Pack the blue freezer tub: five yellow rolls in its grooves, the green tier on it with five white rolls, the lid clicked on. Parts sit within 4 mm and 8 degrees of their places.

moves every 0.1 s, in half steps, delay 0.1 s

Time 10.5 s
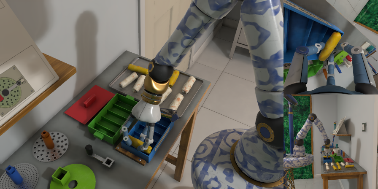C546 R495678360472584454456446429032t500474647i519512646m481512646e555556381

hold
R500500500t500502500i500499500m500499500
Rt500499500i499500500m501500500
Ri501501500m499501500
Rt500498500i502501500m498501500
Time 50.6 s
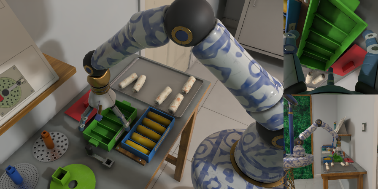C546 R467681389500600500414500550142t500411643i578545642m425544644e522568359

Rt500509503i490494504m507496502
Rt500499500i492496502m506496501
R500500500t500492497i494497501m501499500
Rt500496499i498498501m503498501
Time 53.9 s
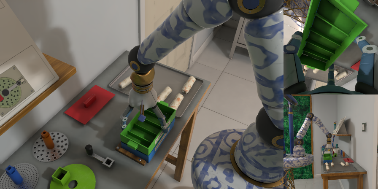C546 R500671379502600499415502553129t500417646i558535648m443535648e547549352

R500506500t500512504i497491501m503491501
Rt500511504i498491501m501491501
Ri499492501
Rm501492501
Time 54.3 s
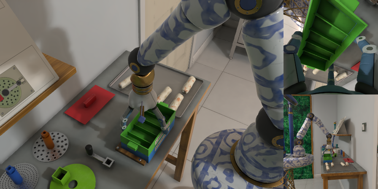C546 R500672379501600499415502553130t500416646i558535648m443534648e546549352

Rt500513505i497491501m503491501
Rt500510504i497494501m503494501
Rt500503501i499498500m501498500
Rt500499500i501500500m499500500
Rt500499500i502500500m498500500
Rt500499500i502501500m498501500
Rt500499499i503501500m497501500
Rt500496498i508503500m492503500
Rt500492495i515507496m484508496
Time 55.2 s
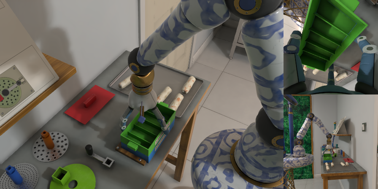C546 R500672379502600499415502553137t500413645i561537648m440536648e546550352

Rt500495496i514507495m485507495
Rt500499499i509505496m490505496
Rt500504502
hold
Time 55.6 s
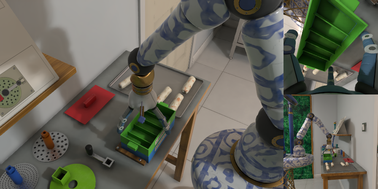C546 R500672379502600499415502553142t500408641i575544643m424544644e546550352

hold
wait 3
R500498500
R500488500
R500476500
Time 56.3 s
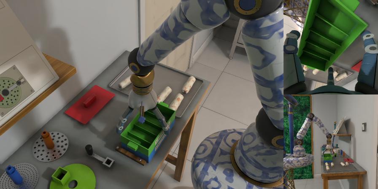C546 R500672379502600499415502553142t500411643i576544643m423544643e546549352

R500464500
R500460500
R500472500
hold
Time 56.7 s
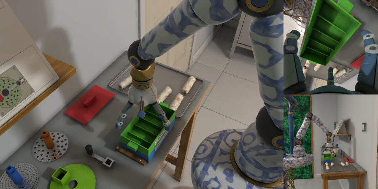C546 R500665379501600499415502553142t500411643i576544643m423544643e551547350

hold
hold
R512482513t500506503i497498502m503498502
R527468530500498500500t500512503i493495503m508495503
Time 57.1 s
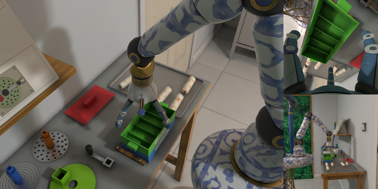C546 R500664379501600499415502553142t500411643i576544643m423544643e551547350

R547472551t500514503i489494503m511494503
R563488570502496499500t500509501i491495502m510495502
R572506582502496499500t500502501i491495501m509495501
R575520585501496502500i490494500m511494500
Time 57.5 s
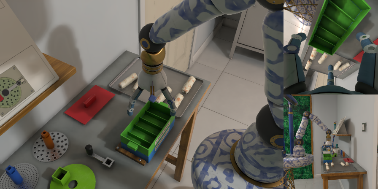C546 R511660391501600499414501551135t500425646i566538647m435538647e558545353

R572538580500496500500t500501500i490494500m510494500
R566550573502496499500t500508500i490494500m510494500
R551554556t500510499i490494500m510494500
R536554540502498499500t500510500i490494500m510494500
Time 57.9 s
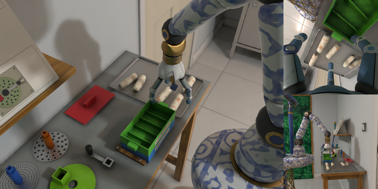C546 R524667406500600499412500548117t500427647i555532647m445532647e557547360

R525558524t500509500m510494500
R514560515t500509500m510494500
R508552506t500509500i474489508m510494500
R503546503509502481500t500507500i471489509m510494500
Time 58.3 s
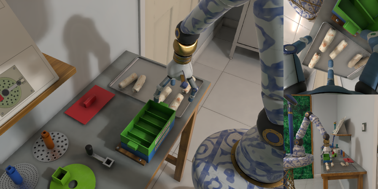C546 R529672412491599496412494547113t500441647i578539638m459524647e558549368

Rt500505500i471490509m510494500
Ri478496510m504498500
Rt500502500i481498509m505498500
Rt500503500m503498500
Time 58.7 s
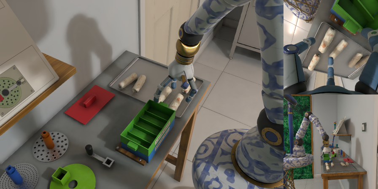C546 R528673412488599495413492549104t500447647i581540637m468519647e559549369

R504532499t500504500i504509498m503498500
Rt500504500
Rt500504500
hold
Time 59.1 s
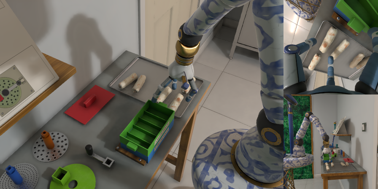C546 R530674413490599496413493548106t500451647i588548634m471517647e558549369

R494526493i498502501
hold
hold
Ri498502501
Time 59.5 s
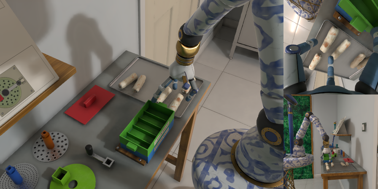C546 R530674413491599496412494548106t500453647i590549633m471517647e558550369

Rt500490500i496500503m503498499
Rt500494500i492498505m508496498
Rt500500499i488495508m511493497
Rt500505500i487495508m509495497
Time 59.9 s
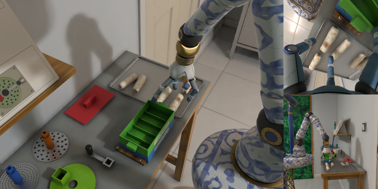C546 R530674413491600496412494548107t500447647i590549633m475514645e558549369

Rt500504500
hold
hold
hold
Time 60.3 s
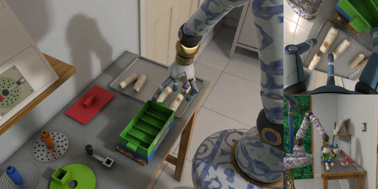C546 R530674413491599496412494548098t500452647i589549634m482510643e558549369

hold
hold
hold
hold
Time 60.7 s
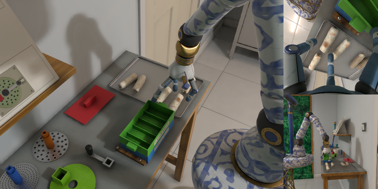C546 R530674413491599496412494548098t500452647i589549634m482510643e558549369

hold
hold
hold
R493544491
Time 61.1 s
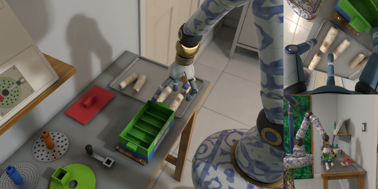C546 R530674413491599496412494548098t500452647i589549634m482510643e558549369

R492560492
R492570492
R507574502t500506499i482492511m505497499
R502534499t500504500i486494509m503498501
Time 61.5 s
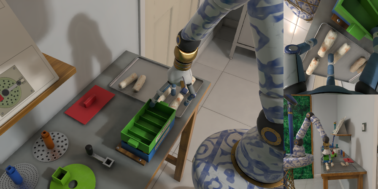C546 R528682412493600496411495546098t500452647i589549633m482510643e554553373

R503528497t500501500i486494509m501499501
hold
Rt500499500
hold
